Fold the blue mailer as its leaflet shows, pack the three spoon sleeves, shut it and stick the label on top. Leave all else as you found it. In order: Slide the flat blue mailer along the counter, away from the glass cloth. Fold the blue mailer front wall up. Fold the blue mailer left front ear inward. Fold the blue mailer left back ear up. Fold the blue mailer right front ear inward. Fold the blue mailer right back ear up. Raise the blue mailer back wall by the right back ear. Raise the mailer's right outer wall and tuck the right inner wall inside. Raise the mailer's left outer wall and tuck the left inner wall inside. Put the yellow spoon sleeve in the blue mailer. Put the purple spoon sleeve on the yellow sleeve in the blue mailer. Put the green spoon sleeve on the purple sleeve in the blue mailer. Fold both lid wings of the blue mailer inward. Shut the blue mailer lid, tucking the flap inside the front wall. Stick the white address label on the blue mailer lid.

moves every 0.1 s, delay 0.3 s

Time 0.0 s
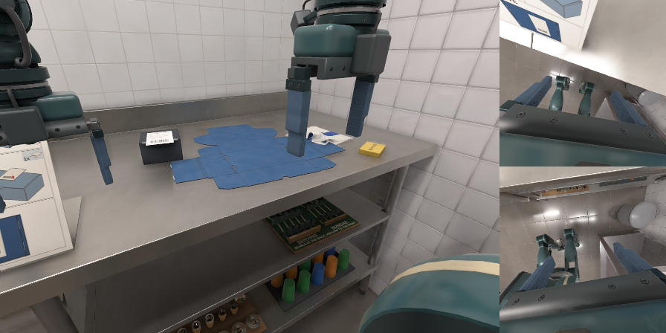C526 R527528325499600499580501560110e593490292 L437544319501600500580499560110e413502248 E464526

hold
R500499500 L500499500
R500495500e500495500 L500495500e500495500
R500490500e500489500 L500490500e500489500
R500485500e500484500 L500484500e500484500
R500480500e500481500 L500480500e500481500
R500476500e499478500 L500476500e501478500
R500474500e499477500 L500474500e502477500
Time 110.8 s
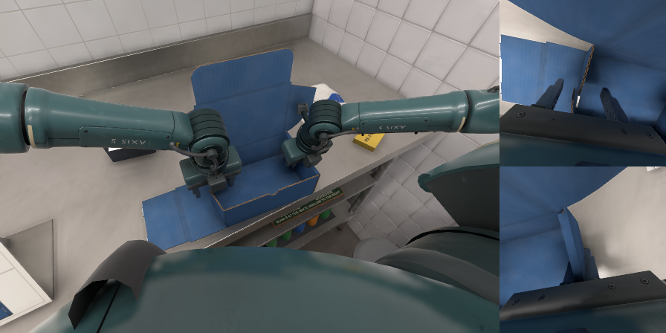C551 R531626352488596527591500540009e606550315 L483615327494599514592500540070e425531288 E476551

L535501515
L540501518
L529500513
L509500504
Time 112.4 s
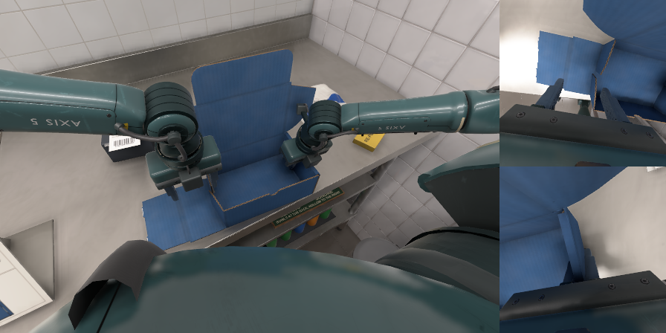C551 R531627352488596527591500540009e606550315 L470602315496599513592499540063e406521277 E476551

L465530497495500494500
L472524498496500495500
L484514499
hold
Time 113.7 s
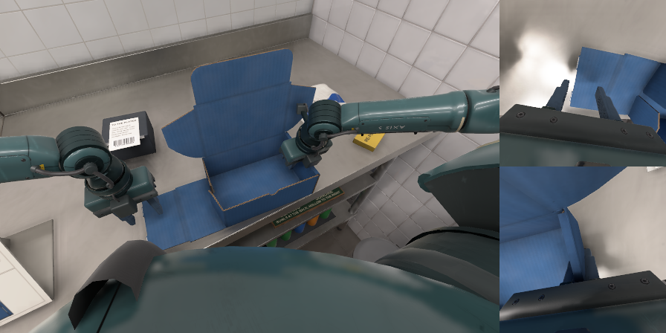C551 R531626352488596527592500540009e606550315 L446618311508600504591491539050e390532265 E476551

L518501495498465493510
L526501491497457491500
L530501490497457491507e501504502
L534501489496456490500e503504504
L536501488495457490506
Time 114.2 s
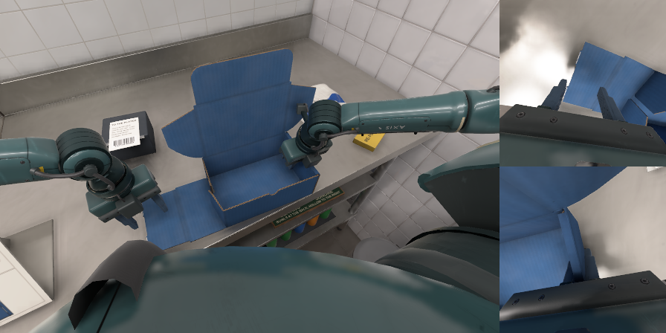C551 R531626352488596527592500540009e606550315 L450618310513599505574487566060e390534265 E476551

L537502489493457489500
L536501492493457489500
L533503497491457488500
L531504503491461488500e509516508
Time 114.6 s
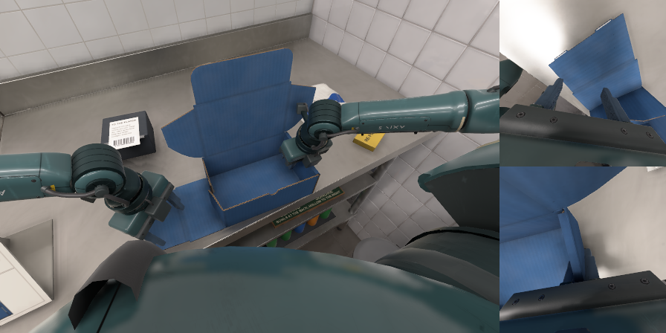C551 R531626352488596527592500540009e606550315 L464618305522597510521486597073e392536267 E476551

L524505507494475492500e511513509
L522504507498489497503e514508512
L523503510
L527501513500500500497
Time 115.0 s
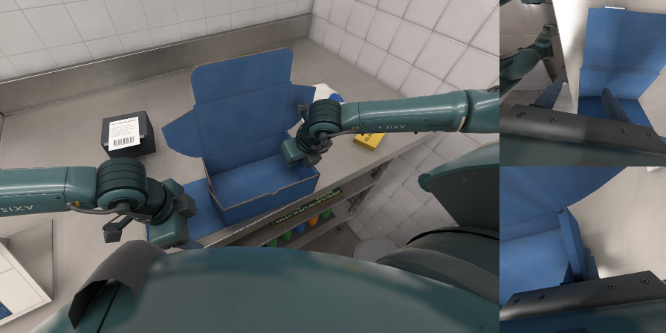C551 R531626352488596527592500540009e606550315 L476619304530594513469497595073e394542270 E476551

L528500514
L527500513500500500497
L522500511
L516500509501500500497
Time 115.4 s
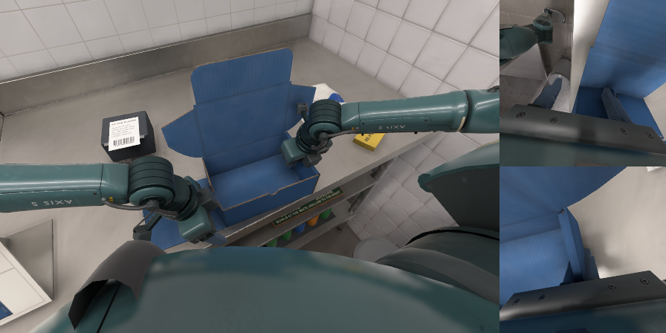C551 R531626352488596527592500540009e606550315 L488620308532594513460500592073e405545278 E476551

L511500506
L509500503500501500497
L506501502
L504501501500500500497
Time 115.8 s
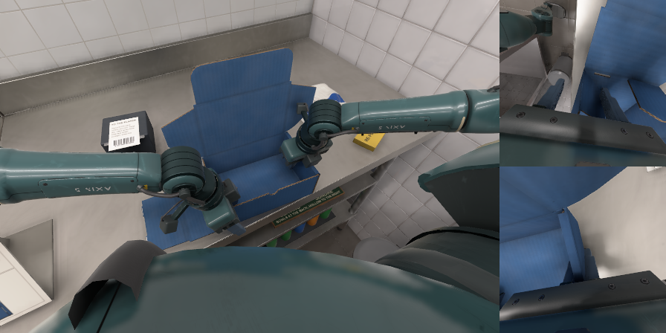C551 R531626352488596527592500540009e606550315 L496620312531594514460500591067e411547282 E476551

hold
L500500500500500500497
hold
L500500500500500500497
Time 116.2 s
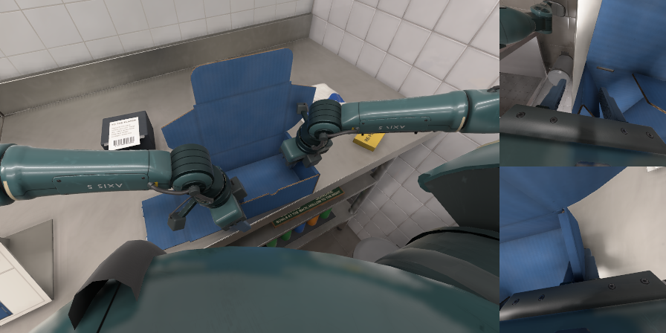C551 R531626352488596527591500540009e606550315 L498620313531594514460500592061e413547282 E476551

hold
L500501501500500500497
hold
L500501501500500500497
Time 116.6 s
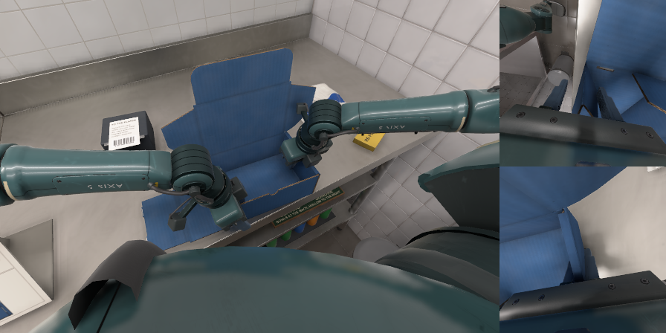C551 R531626352488596527591500541009e606550315 L498620313531594514460500592055e413547282 E476551

hold
L500500500499500500497
hold
L500500500500500500497
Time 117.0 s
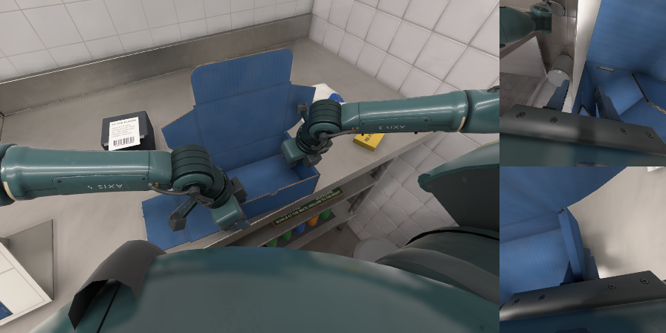C551 R531626352488596527591500541009e606550315 L498620313531594514460500592049e413547282 E476551

hold
L501500500500500500497
hold
L500501501500500500497
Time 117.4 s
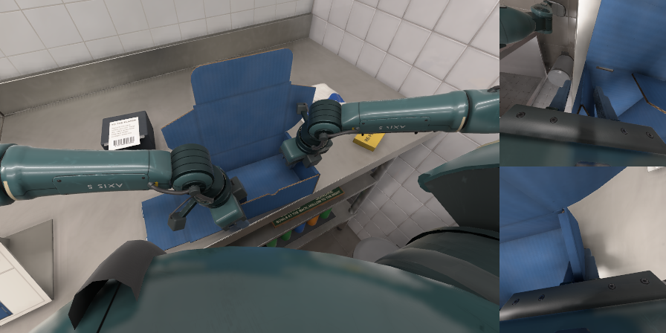C551 R531626352488596527591500541009e606550315 L498620313531594514460500592043e413547282 E476551

L500501501
L500501501500500500497
hold
L501500500500500500497
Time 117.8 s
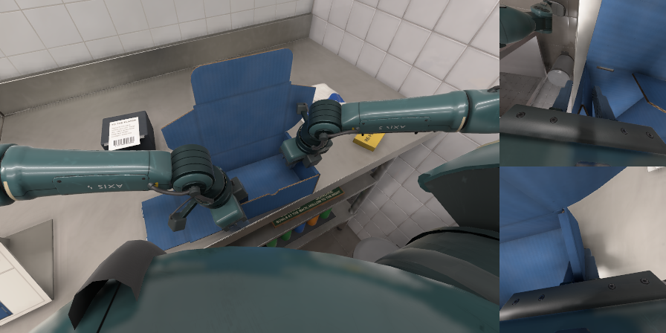C551 R531626352488596527591500541009e606550315 L498620313531594514460500592038e413547282 E476551

hold
L500500500499501500497
hold
L500500501500500500497
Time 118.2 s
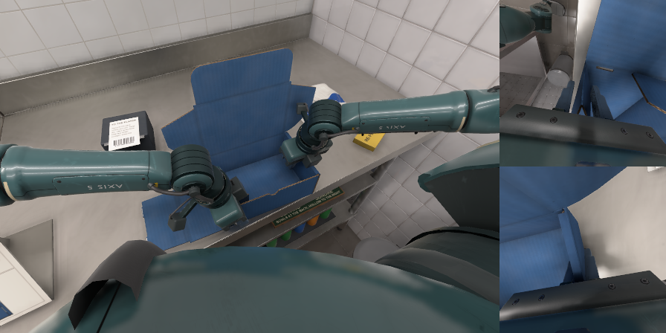C551 R531626352488596527591500541009e606550315 L498620313531594514460500591032e413547282 E476551

hold
L500501500500500500497
hold
L500501500500500500497
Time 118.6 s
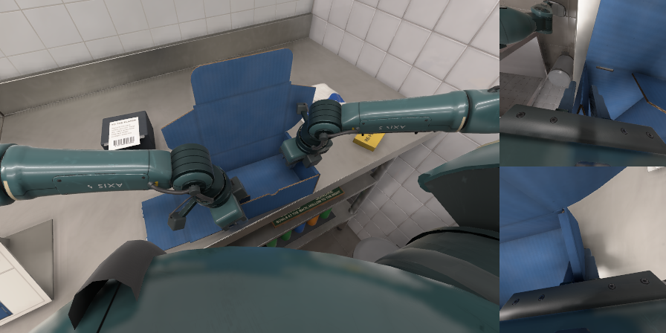C551 R531626352488596527591500541009e606550315 L498620313531594513460500592026e413547282 E476551

hold
L500500500500500500497
hold
L500500501499500500497
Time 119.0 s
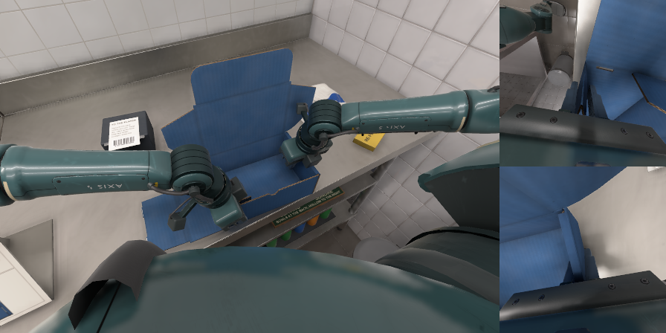C551 R531626352488596527591500541009e606550315 L498620313532594514460500592020e413547282 E476551

hold
L501500500500500500497
hold
L501500500500500500497
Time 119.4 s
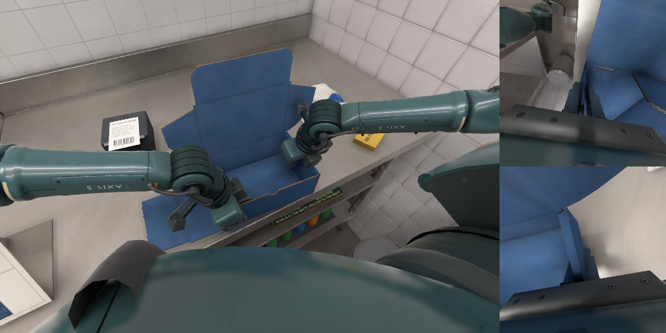C551 R531626352488596527591500541009e606550315 L498620313532594514460500592014e413547282 E476551

hold
hold
hold
hold
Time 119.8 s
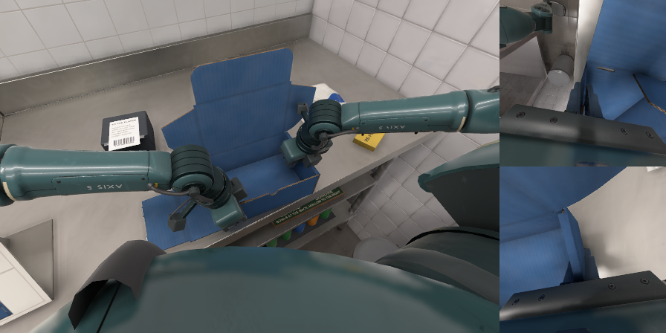C551 R531626352488596527591500540009e606550315 L498620313531594514460500592009e413547282 E476551

hold
hold
hold
L500501501500501500510
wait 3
L499500501499500500515
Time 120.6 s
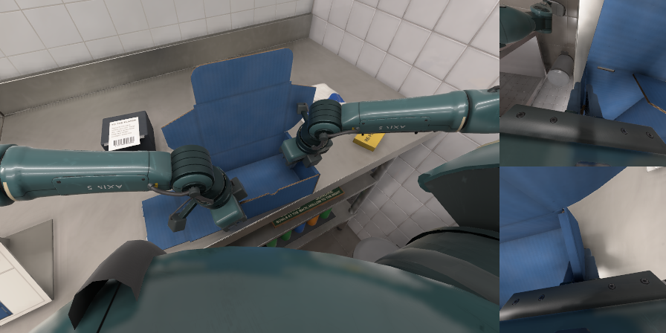C551 R531626352488596527591500540009e606550315 L498620313531594514460500592014e413547282 E476551

L497500501
L492500501500500500523
L485500499
L480501497500500500517
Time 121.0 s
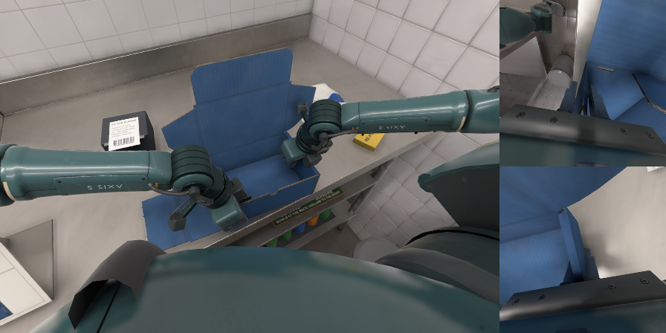C551 R531626352488596527591500541009e606550315 L498620313531594514460500592027e413547282 E476551

L478501494e481495489
L477500492e481494488
L475500491e477493485
L475500491
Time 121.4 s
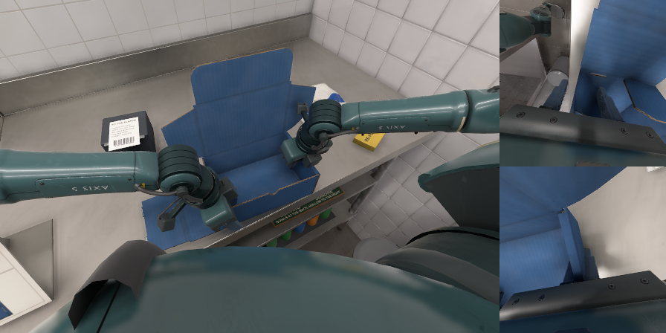C551 R531626352488596527591500541009e606550315 L491620312531594514460500592060e406546279 E476551

L477499491
L477497493502509502500
L473496493505524507500
L468496496508537510500
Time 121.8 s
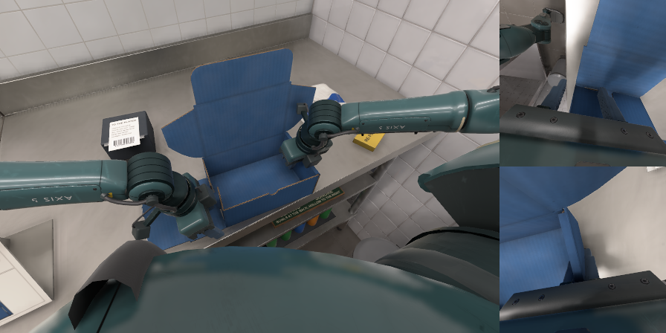C551 R531626352488596527591500540009e606550315 L481620308531594514460500592060e398544272 E476551

L465497501509542511500
L463499506508543511500
L463500510507543511500
L466500511506543510500
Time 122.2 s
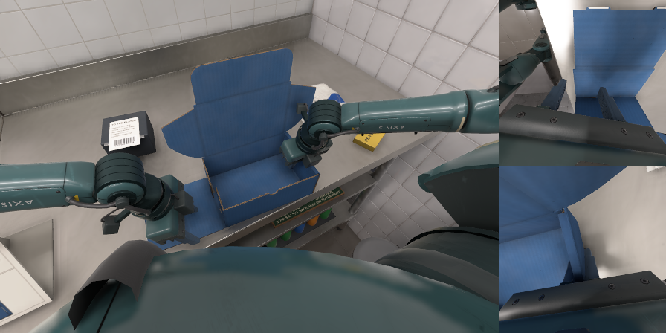C551 R531626352488596527591500540009e606550315 L471619306528595512489491599060e393540269 E476551

L469500510505543509500
L473499510505544509500e500491499
L477500508504544509500
L484500506503534507500
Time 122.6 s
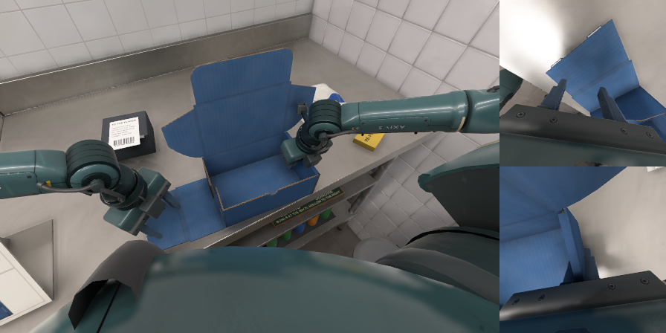C551 R531626352488596527591500540009e606550315 L457618309520598508549483586060e389535265 E476551

L492500503501518504500
hold
hold
hold
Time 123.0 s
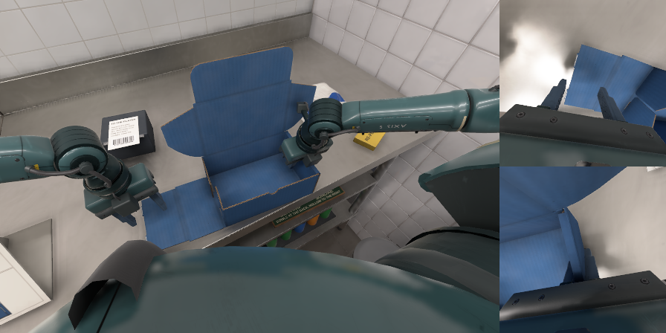C551 R531625352488596527592500540009e606549315 L446617312512599505590487541060e389532264 E476551

R501506501502501502500 L502509501500500499500
R501506501501501503500 L503518501501500498500
R501506501501501503500 L503520501
L503515502501500499500
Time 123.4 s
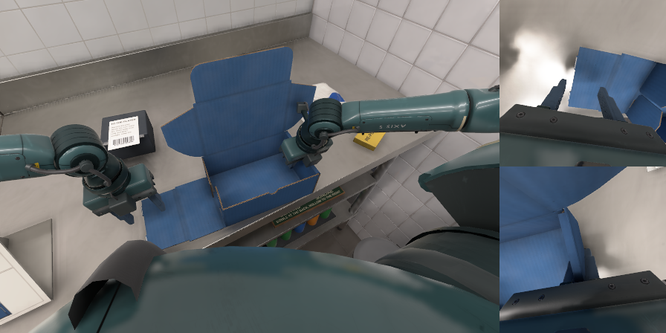C551 R531626352488596527592500540009e606549315 L446617312511599505591488539060e389532264 E476551

L506508504500500499500
L509503505
L509501504
hold
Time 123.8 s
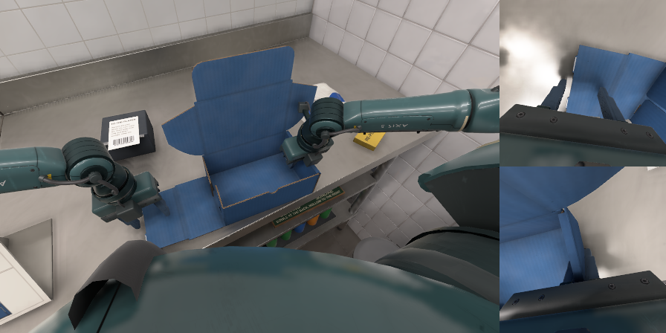C551 R531625352487596526592502540009e607549315 L448624313513599506591486539060e390536265 E476551

hold
L504492502
L506482503
R500506500502500500500 L509470505501500498500
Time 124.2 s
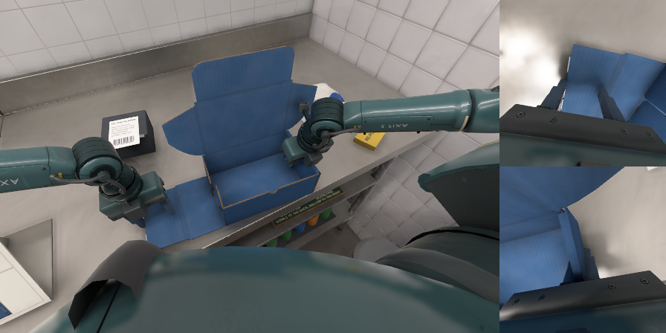C551 R531625352487596526592502540009e607549315 L450625314513599505591486539060e392537267 E476551

R500506500503500499500 L513464505501500497497e499480498
R499506500 L517459508502499496500
L521458510502500496492
L525459511502500495500
